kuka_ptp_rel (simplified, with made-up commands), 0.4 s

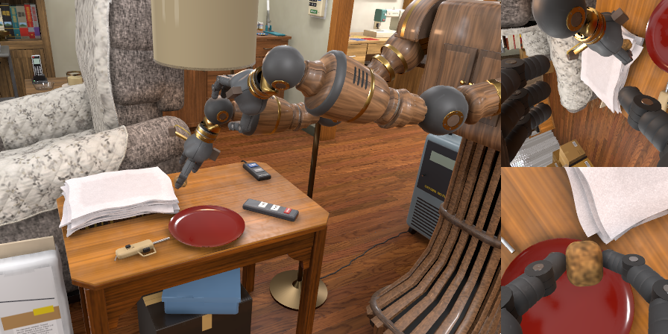R joints 46 7 53 -5 -75 117, 779 -362 128, 39 -21 -90, -51 -86 -2, 25, tips 0 -23 145, 23 96 135, 0 20 146, -23 92 138. L joints 67 -19 41 44 -86 -64, 726 -168 386, 5 -83 -56, -4 56 -83, 56, tips 0 38 145, 23 -36 147, 0 -36 147, -23 -36 147. Torso joints 646. Camera 1111 655 663, -43 -80 -42, -89 46 5

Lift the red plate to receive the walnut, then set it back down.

R: PTP_REL {A1 1.14, A2 0.27, A3 4.21, A4 0.28, A5 -5.29, A6 -0.76}
R: GRIP(10.7)
L: PTP_REL {A1 -0.20, A2 0.07, A3 -0.13, A4 0.02, A5 0.16, A6 -0.29}
L: GRIP(56.2)
SET_torso({t1 -37.4})
